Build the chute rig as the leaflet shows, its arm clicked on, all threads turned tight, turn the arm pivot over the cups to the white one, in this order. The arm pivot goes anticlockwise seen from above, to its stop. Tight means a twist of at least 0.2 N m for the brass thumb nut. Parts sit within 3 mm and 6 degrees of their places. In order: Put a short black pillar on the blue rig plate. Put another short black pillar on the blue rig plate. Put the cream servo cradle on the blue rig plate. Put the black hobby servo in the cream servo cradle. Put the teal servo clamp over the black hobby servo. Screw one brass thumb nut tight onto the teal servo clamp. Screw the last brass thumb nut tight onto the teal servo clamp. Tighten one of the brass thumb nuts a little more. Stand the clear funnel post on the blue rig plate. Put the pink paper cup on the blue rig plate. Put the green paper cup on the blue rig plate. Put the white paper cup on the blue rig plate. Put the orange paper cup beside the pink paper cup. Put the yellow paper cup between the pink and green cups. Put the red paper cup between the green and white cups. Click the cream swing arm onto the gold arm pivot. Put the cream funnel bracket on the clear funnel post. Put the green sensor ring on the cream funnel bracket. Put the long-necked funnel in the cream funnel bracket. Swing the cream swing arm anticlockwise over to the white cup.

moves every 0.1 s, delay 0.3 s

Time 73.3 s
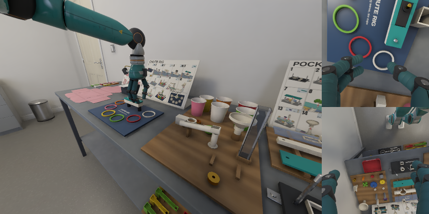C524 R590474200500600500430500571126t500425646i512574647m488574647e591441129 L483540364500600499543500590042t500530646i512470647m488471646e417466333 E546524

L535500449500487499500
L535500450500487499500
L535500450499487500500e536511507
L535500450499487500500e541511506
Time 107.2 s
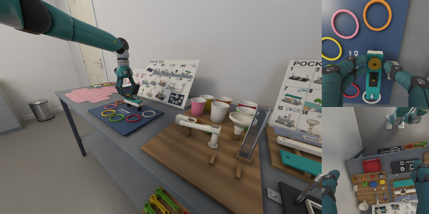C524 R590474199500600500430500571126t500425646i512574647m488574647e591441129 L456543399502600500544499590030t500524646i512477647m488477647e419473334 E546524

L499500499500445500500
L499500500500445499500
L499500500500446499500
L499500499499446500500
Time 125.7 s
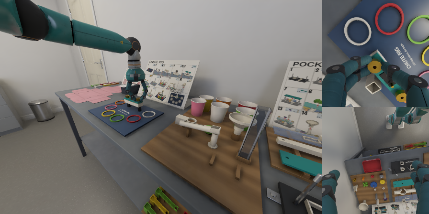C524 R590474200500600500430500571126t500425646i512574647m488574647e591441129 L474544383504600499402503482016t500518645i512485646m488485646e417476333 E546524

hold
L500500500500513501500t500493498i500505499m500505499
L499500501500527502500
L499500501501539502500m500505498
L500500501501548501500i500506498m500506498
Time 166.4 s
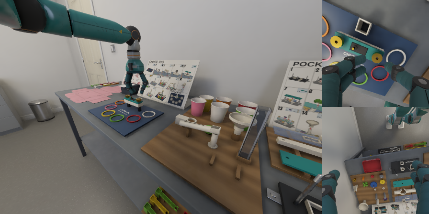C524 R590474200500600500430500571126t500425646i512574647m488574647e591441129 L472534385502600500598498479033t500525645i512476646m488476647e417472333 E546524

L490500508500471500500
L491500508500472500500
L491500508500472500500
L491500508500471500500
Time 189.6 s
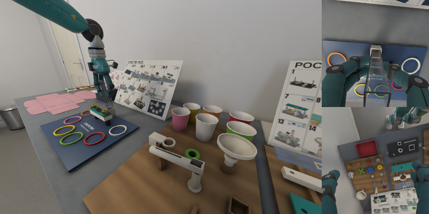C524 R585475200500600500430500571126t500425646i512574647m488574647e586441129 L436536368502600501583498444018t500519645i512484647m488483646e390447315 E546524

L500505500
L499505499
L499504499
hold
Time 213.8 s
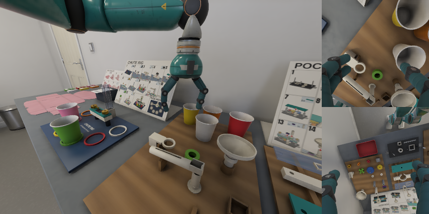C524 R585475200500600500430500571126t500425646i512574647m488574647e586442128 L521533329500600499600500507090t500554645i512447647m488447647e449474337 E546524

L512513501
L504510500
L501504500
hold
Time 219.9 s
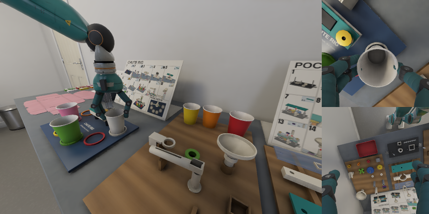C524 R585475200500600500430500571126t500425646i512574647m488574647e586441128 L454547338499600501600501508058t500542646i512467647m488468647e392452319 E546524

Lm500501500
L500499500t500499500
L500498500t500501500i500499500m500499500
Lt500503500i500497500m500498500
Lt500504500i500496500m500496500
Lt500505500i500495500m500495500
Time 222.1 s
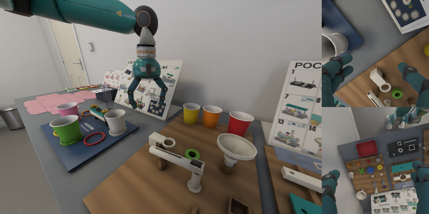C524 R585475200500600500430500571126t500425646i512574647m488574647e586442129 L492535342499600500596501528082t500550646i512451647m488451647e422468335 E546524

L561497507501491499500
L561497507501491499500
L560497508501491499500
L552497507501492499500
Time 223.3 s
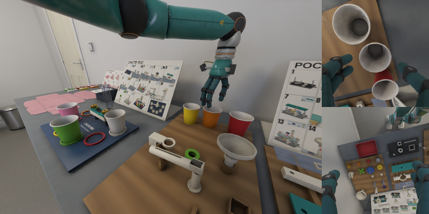C524 R585475200500600500430500571126t500425646i512574647m488574647e586442129 L549536349500600499583500556082t500550646i512451647m488451647e477477329 E546524

L501511501
L501521500m500496500
L500524500
L500520500
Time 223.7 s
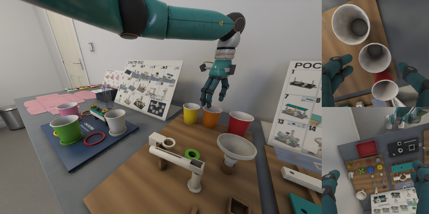C524 R585475200500600500430500571126t500425646i512574647m488574647e586442128 L550537349501600500583499556085t500552646i512450647m488450647e477478329 E546524

L500512500
hold
hold
hold
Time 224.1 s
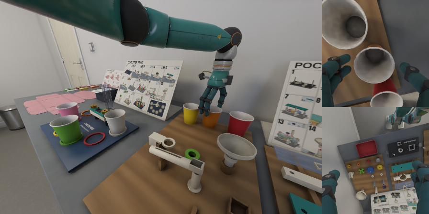C524 R585475200500600500430500571126t500425646i512574647m488574647e586442128 L550546349500600500583500556089t500554646i512447647m488447647e478482328 E546524

Lt500493500i500503500m500503500
Lt500485500i500511500m500511500
Lt500487500
Li500511500m500511500
Li500504500m500505500
Lt500498500i500505500m500505500
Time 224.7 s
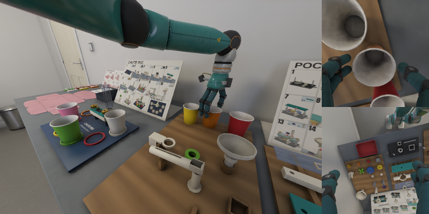C524 R585475200500600500430500571126t500425646i512574647m488574647e586442128 L550546349501600500583500556075t500545646i512453647m488453647e477482328 E546524

Lt500504500i500504500m500504500
Lt500500499i500507499m500507499
Lt500495499i500510499m500510499
Lt500491499i500510499m500510499
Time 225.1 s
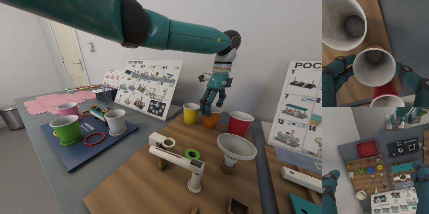C524 R585475200500600500430500571126t500425646i512574647m488574647e586442128 L550546349501600500583500556063t500540646i512460647m488460647e478482328 E546524

Lt500491499i500508499
Lt500490499i500508499
Lt500492499i500506499m500505499
Lt500495500i500504500m500504500
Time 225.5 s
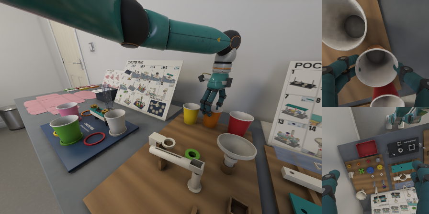C524 R585475200500600500430500571126t500425646i512574647m488574647e586442128 L550546349501600500583500556058t500541645i512466647m488466646e478482328 E546524

Lt500497500i500503500m500503500
L500498500t500499500i500502500m500502500
L500489500i500501500m500501500
L500477500t500499500
L500464500t500499500
L497455500
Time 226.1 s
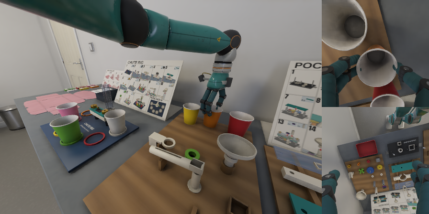C524 R585475200500600500430500571126t500425646i512574647m488574647e586442129 L550544349501600500583500556057t500541645i512467647m488467647e477481328 E546524

L487450498499501500500
L475453496499502500500t500499500
L460467495500502500500
L448483493500503500500t500500501
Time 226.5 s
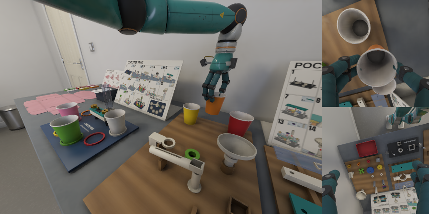C524 R585475199500600500430500571126t500425646i512574647m488574647e586442128 L547526348501600499583499555058t500541645i512466647m488467647e474472330 E546524

L441495492499504500500
L439500491499504500500
L439501491499504501500t500498500e438490502
L439501491500504501500t500497499i500502500
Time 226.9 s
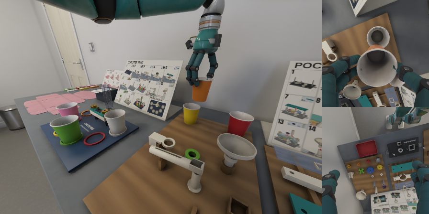C524 R585475200500600500430500571126t500425646i512574647m488574647e586442128 L526516346502600500586498551058t500542646i512467647m488467647e451467337 E546524

L439502491500504500500m500502500
L439500492499504500500i500503499
L439501491499504501500i500502500
L440501491499504501500
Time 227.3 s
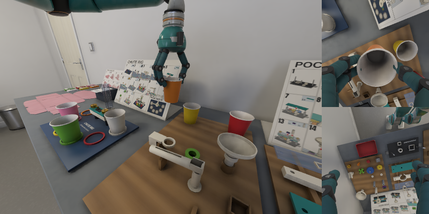C524 R585475200500600500430500571126t500425646i512574647m488574647e586441129 L499516342502600501589497546058t500541646i512467647m488467647e423461335 E546524

L439500492499504500500t500499500i500501500m500501500
L439500493500504500500
L439500497500504500500
L440500503499504501500
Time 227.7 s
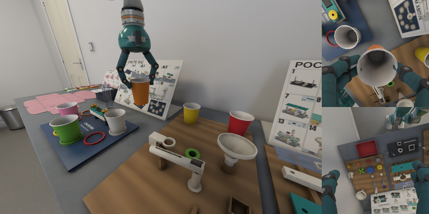C524 R585475200500600500430500571126t500425646i512574647m488574647e586441129 L472516339502600501591498541057t500541645i512467647m488467647e398450322 E546524

L441500511499504501500e477475459
L442500519500504500500e483483466
L445500527500504500500
L448500533500504501500
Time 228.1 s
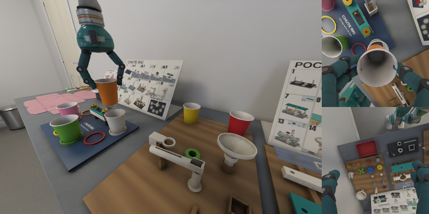C524 R585475200500600500430500571126t500425646i512574647m488574647e586441129 L446517340502600500594498535058t500542646i512467647m488467647e383436302 E546524

L453500538500503501500
L456501542500503501500
L458504543500504501500
L461509542500504501500
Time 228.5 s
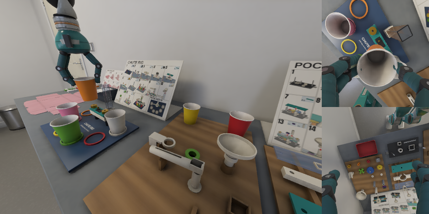C524 R585475200500600500430500571126t500425646i512574647m488574647e586442129 L423517354503600500595497530058t500542646i512467647m488467647e380434296 E546524

L467523535
L475538527501502501500
L486545515
L495545505
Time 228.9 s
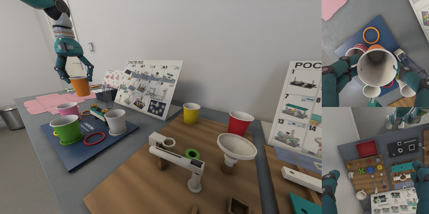C524 R585475200500600500430500571126t500425646i512574647m488574647e586441128 L406522372503600500597497526058t500542646i512467647m488467647e383439305 E546524

L499536501
L501525500
L501512499
hold
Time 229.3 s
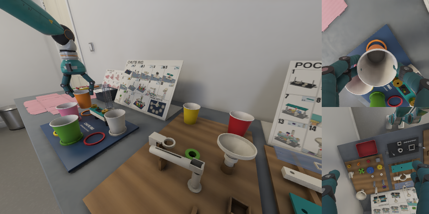C524 R585475200500600500430500571126t500425646i512574647m488574647e586441128 L402540376502600500597498524058t500542646i512467647m488467647e387446312 E546524

L500500500
hold
L500501500
L500503501500500499500
L500506501
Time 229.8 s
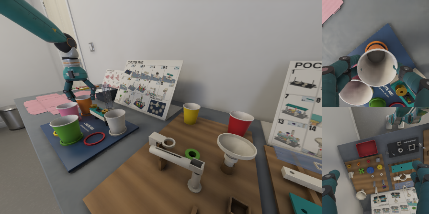C524 R585475200500600500430500571126t500425646i512574647m488574647e586441128 L402544376502600501597498525058t500542646i512467647m488467647e387447313 E546524

L499507501500500499500
L500507501
L500504500
hold
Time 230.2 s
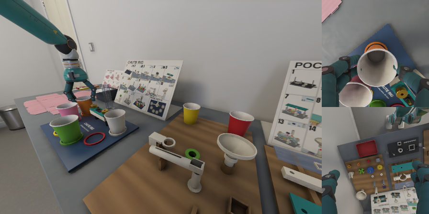C524 R585475200500600500430500571126t500425646i512574647m488574647e586441129 L402546377503600501597497525058t500542646i512467647m488467647e388448314 E546524

hold
L500500500
Lt500499500
L500499500t500499500i500501500m500501500
L500498500t500501500i500499500m500499500
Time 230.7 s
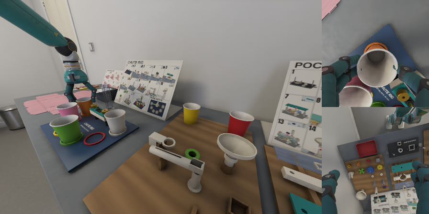C524 R585475200500600500430500571126t500425646i512574647m488574647e586441129 L402547377503600501597496525057t500542646i512467647m488467647e388448314 E546524

Lt500502500i500497500m500497500
Lt500504500i500496500m500496500
Lt500505500i500495500m500495500
Lt500512500i500485500m500485500
Lt500512500i500483500m500483500
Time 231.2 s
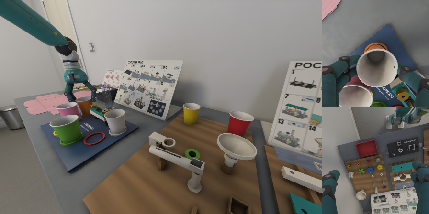C524 R585475200500600500430500571126t500425646i512574647m488574647e586441129 L402546377503600501597496525061t500543646i512465647m488465647e388448314 E546524

L500498500t500507500
L500488500
L501475500t500499500
L501460500
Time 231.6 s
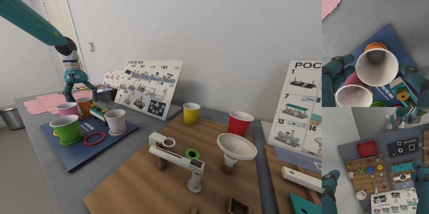C524 R585475200500600500430500571126t500425646i512574647m488574647e586441129 L402546377503600501597496525088t500555646i512450647m488450647e388448314 E546524

L504450500
L515448498e493491488
L529454496
L543469494
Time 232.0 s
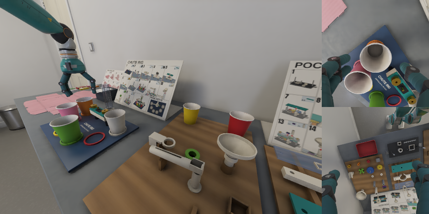C524 R585475199500600500430500571126t500425646i512574647m488574647e586441128 L403530377503600501597496524090t500554646i512447647m488447647e385442309 E546524

L554485492
L560495492
L560499492499500500500
L560500491
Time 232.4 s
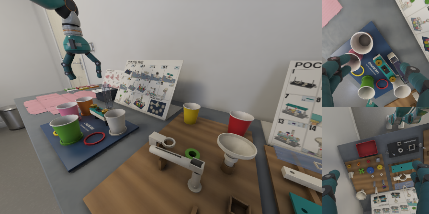C524 R585475200500600500430500571126t500425646i512574647m488574647e586441129 L420515374503600501597497524090t500554646i512447647m488447647e385441308 E546524

L560500491
L560500491
L560500491
L560500490
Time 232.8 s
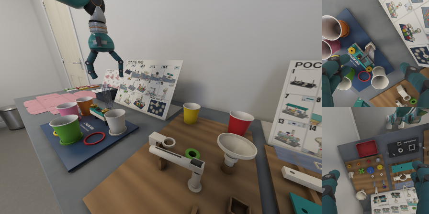C524 R585475200500600500430500571126t500425646i512574647m488574647e586441129 L447514370503600500597498524090t500554646i512447647m488447647e392447317 E546524

L560500490e538513524
L560500491
L560500491
L560501491500500500500
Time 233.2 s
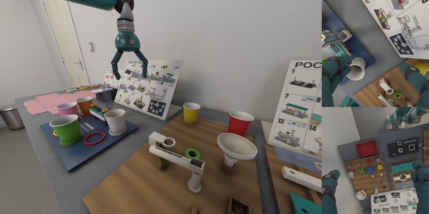C524 R585475200500600500430500571126t500425646i512574647m488574647e586441129 L473514365502600499597498524090t500554646i512447647m488447647e407454328 E546524

L560500491
L559500491
L558502490
L556510491500500500500
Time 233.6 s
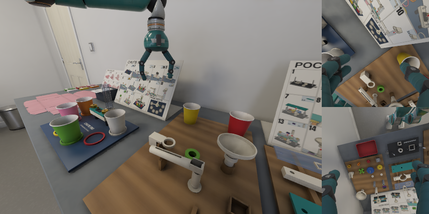C524 R585475200500600500430500571126t500425646i512574647m488574647e586441129 L500514361502600499597498524090t500554646i512447647m488447647e428460336 E546524

L552521492
L537535494
L520544496501501500500
L507539499
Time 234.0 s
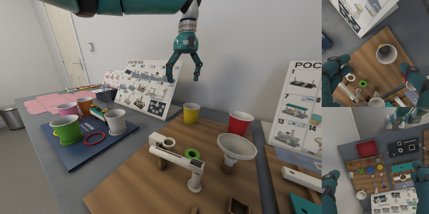C524 R585475200500600500430500571126t500425646i512574647m488574647e586441129 L525519357501600498597499524090t500554646i512447647m488447647e452465337 E546524

L501527500
L499514500
hold
L500500500
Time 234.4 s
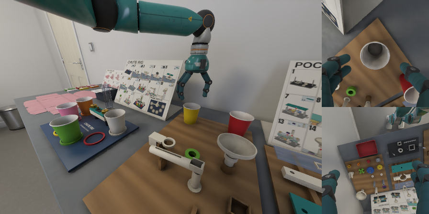C524 R585475200500600500430500571126t500425646i512574647m488574647e586441129 L530534356501600499597499523090t500554646i512447647m488447647e457473336 E546524

hold
L500502500
L501511500
L501521501
L500524500
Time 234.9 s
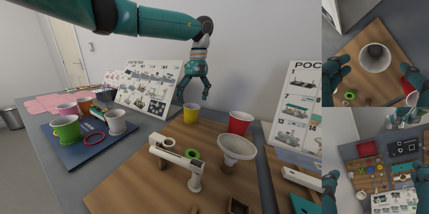C524 R585475200500600500430500571126t500425646i512574647m488574647e586441129 L530536356501600499597499523090t500554646i512447647m488447647e457474336 E546524

L500520500
L500511500
L500504500
hold
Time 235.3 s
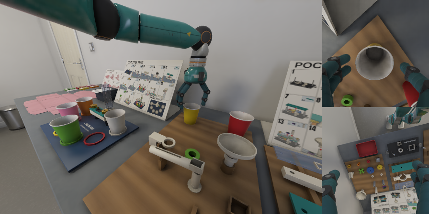C524 R585475200500600500430500571126t500425646i512574647m488574647e586441129 L531544356501600499597499524090t500554646i512447647m488447647e458478335 E546524

hold
Lt500495500i500503500m500503500
Lt500487500i500511500m500511500
Li500511500
Li500511500m500511500
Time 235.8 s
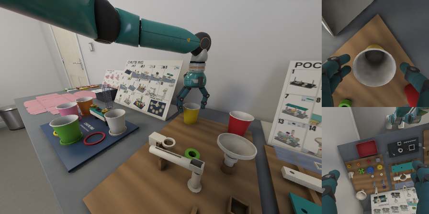C524 R585475200500600500430500571126t500425646i512574647m488574647e586441129 L531546356501600499597499524089t500553646i512447647m488447647e458479335 E546524

Lt500496500i500505500m500505500
Lt500497500i500505500m500505500
Lt500496500i500504500m500504500
Lt500501499i500506499m500506499
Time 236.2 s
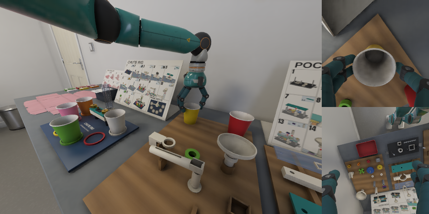C524 R585475200500600500430500571126t500425646i512574647m488574647e586441129 L531546356501600499597499524065t500542646i512459647m488459647e458479335 E546524

Lt500497499i500509499m500509499
Lt500493499i500511499m500510499
Lt500491499i500507499m500507499
Lt500489499i500507499m500507499
Lt500492499m500506499
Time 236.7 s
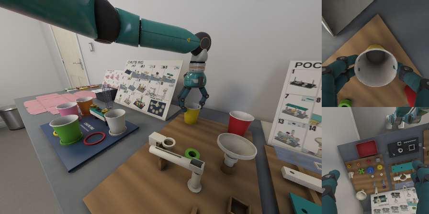C524 R585475200500600500430500571126t500425646i512574647m488574647e586441129 L531546356501600499597499524059t500541645i512466646m488466646e458479335 E546524

Lt500495500i500505500m500504500
Lt500497500i500504500
L500498500t500499500i500502500m500502500
L500489500t500499500
L500477500t500499500
L498464500500499500500i500501500m500501500
L493455500t500499500
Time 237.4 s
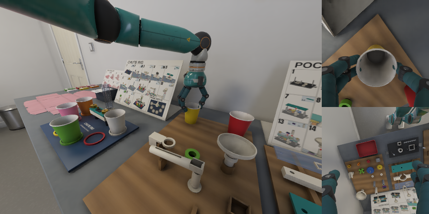C524 R585475200500600500430500571126t500425646i512574647m488574647e586441129 L531544356501600499597499523057t500541645i512467647m488466647e458478335 E546524

L480454497t500499500
L465461495t500500499
L452476494t500500499
L444490492t500499500e443485499
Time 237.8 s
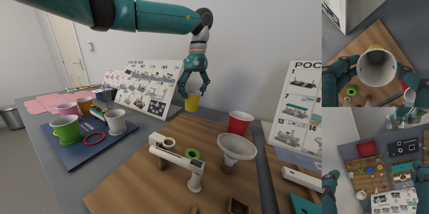C524 R585475200500600500430500571126t500425646i512574647m488574647e586441129 L526526355501600500597499524058t500541645i512466647m488466647e452469337 E546524

L441498491t500500501e440486494
L440500491e442487489
L439501491e442484483
L439501491t500498500
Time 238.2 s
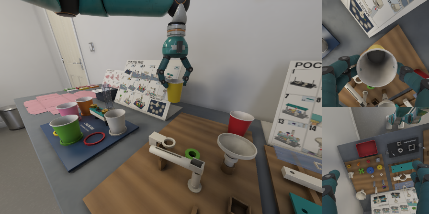C524 R585475200500600500430500571126t500425646i512574647m488574647e586441129 L503519352501600500597499524058t500542645i512467647m488466647e428462336 E546524

L439501491t500496500i500503500m500502500
L440500492m500503499
L440500492
L440500491m500502500
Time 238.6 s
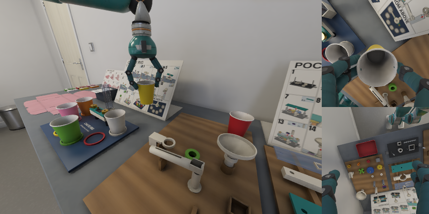C524 R585475200500600500430500571126t500425646i512574647m488574647e586442128 L476520348502600500597499524058t500542646i512467647m488467647e403454327 E546524

L439500491t500498499
L439500491i500501499
L440500491t500499500m500501500e477477455
L440500491i500501500e481482456
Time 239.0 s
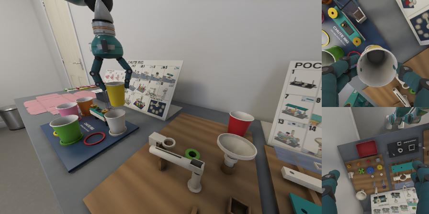C524 R585475200500600500430500571126t500425646i512574647m488574647e586441128 L449520345502600500597498524057t500541646i512467647m488467647e386441308 E546524

L440501491e485485459
L441505492e489488464
L446516493e493494475
L455529493
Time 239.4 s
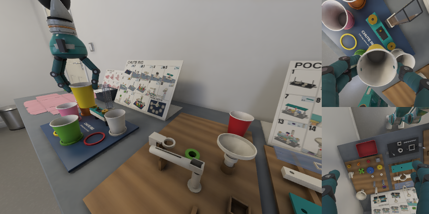C524 R585475200500600500430500571126t500425646i512574647m488574647e586442129 L422521341502600500597498524058t500542646i512467647m488467647e377432289 E546524

L471538496t500499500
L486541498
L495535499
L499524499
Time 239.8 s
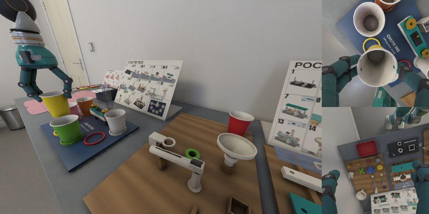C524 R585475200500600500430500571126t500425646i512574647m488574647e586441129 L403532339502600500597498525058t500542646i512467647m488467647e375431283 E546524

L500512499
hold
hold
hold
